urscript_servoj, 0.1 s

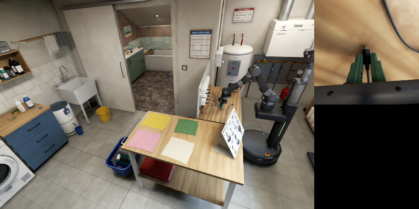R joints -19 45 81 21 47 140, 584 183 31, 6 30 -95, -72 67 17, 13. Torso joints 456. Base. Camera 601 1948 1252, 37 -74 -56, -92 -39 -9
servoj([-0.3389, 0.7872, 1.4087, 0.3734, 0.8155, 2.4378])
rq_move(226)
set_torso([0.456])
set_base([0.000, 0.000, 0.0000])

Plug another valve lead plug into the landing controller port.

servoj([-0.3237, 0.7396, 1.4167, 0.3544, 0.8801, 2.3982])
rq_move(254)
